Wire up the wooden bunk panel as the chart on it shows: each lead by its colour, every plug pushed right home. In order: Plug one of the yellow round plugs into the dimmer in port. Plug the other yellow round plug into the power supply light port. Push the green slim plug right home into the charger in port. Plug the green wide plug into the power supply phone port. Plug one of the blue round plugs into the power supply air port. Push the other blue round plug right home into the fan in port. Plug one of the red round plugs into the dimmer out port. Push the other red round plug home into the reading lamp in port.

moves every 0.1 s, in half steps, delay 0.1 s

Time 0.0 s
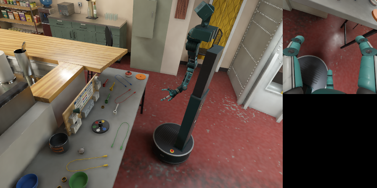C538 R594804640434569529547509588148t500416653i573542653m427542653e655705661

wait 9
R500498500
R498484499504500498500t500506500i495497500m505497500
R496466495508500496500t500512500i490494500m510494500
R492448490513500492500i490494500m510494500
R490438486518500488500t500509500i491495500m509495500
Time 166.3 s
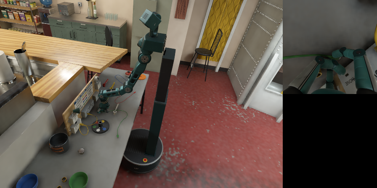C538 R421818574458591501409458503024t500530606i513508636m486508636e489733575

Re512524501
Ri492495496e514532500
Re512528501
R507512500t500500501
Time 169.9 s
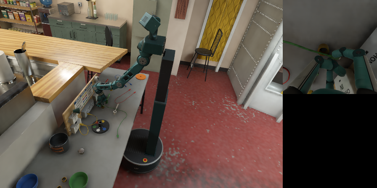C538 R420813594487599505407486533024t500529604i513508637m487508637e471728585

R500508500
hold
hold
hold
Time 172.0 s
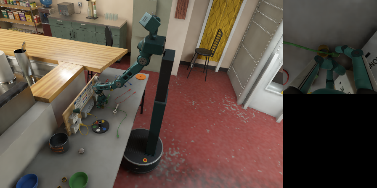C538 R420814594487599504407486533038t500530606i523513652m478513651e469726586

R499500497503498507500i501500500m494504503
R498500499503498507500
Rm496502500
Ri499500500m500500498
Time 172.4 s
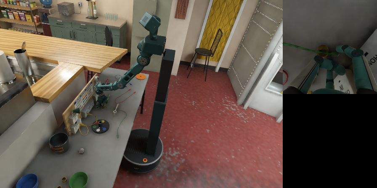C538 R420814593482598506407481532042t500530606i524514653m473515654e474729584

Rm503498497
Rm505497496
Rm503498499
hold
hold
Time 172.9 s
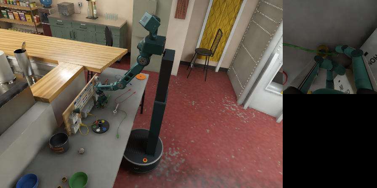C538 R419814593482598506407481532040t500530606i524514653m476514651e474730584

Ri493496501m507496501
Ri485491493m515491493
Ri485491493
Ri485491492m515492492
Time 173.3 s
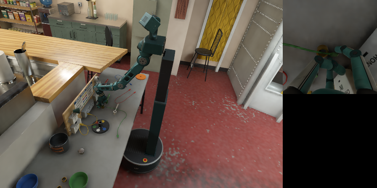C538 R419814593482598506407481532031t500530606i518511652m482511651e474730584

Ri486492491m514492491
Ri486492491m514492491
hold
Rt500499498
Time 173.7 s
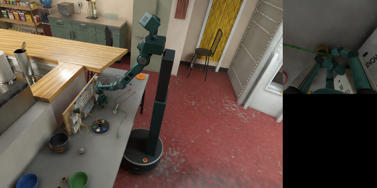C538 R419814593482598506407481532021t500530606i512507648m488507647e474730584

Rt500499497
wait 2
R500496500
R500490500
R501482503
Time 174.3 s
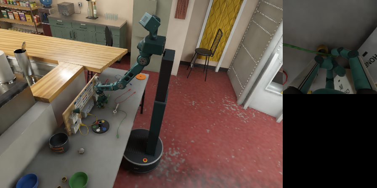C538 R419814593482598506407481532021t500529603i512507648m488507647e474730584

R501474510502500501500
R492470523502498508500
R484470535505496515500
R500478543505494518500
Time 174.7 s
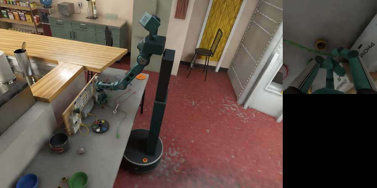C538 R418808597478597507408477531020t500528603i512507648m488507647e477731585

R520488549506492520500
R527498554506488523500
R519500555508486527500
R507502550508488524500
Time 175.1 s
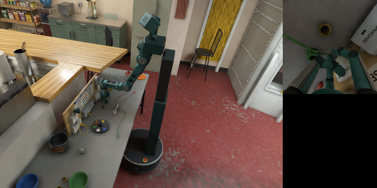C538 R421806607463592509411462524021t500529603i512507648m488507647e487736586

R499504545507492519500
R489506536505496511500
R485508526503498507500
R486506517
